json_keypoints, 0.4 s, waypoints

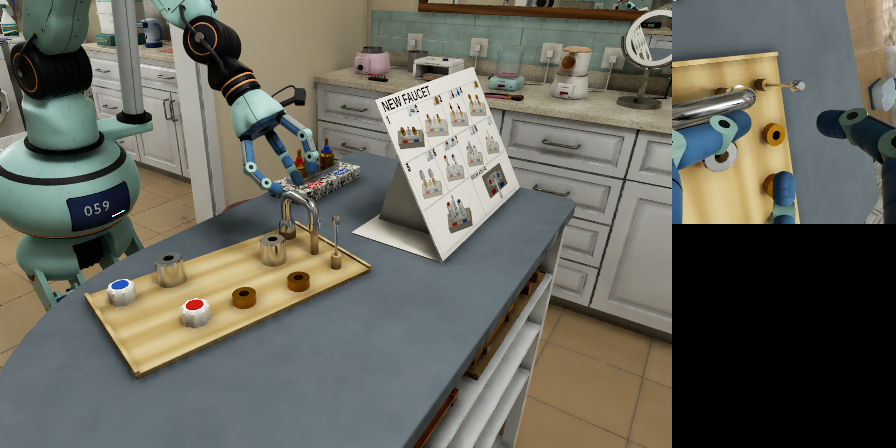R 618 60 998, 63 4 -77, 54 -74 41, 54, tips 0 -35 147, 30 17 147, -31 18 146. Camera 1140 -494 1292, -55 70 -45, 79 62 0
{"arm": {"points": [541.9, 55.0, 1091.1, 598.0, 86.8, 983.3, 638.0, 32.3, 1013.5], "thumb": [0.0, -34.9, 146.9], "index": [30.0, 17.4, 146.5], "middle": [-30.6, 17.7, 146.4]}}

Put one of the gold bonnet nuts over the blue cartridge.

{"arm": {"points": [605.3, 5.0, 1039.6, 651.5, 33.8, 926.4, 684.1, -29.1, 948.0], "thumb": [0.0, -35.6, 146.6], "index": [29.9, 17.4, 146.6], "middle": [-31.0, 18.1, 146.6]}}
